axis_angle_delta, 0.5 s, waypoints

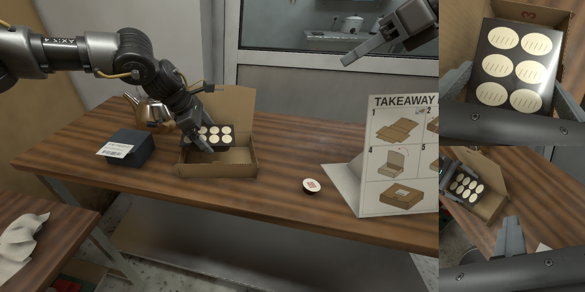R 577 -208 337, 42 51 -75, 77 -64 0, 0. L 588 95 106, 19 -48 -86, -98 -12 -15, 109. Base. Head 7 39. Camera 135 10 442, 77 9 -63, 12 -99 0

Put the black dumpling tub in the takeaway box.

right position: 0.0 0.1 0.0
left position: 0.6 0.1 -6.7; rotation: -0.83 -0.36 0.43 0.1; gripper: 6.9
base: 0.0 0.0 0.0
